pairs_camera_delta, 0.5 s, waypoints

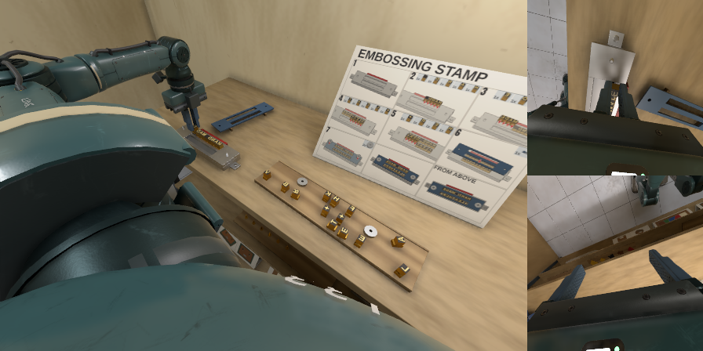R 438 297 -28, 0 68 73, -65 -55 52, 110. L -220 -158 683, 0 68 73, 64 -56 52, 13. Base. Head 49 47. Camera 440, 0 -68 -73

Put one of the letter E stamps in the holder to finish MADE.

R: position x=+0 y=+0 z=+0 | L: position x=+0 y=+7 z=+7 grip=-13 | base forward=+0 left=+0 turn_left=+0.0
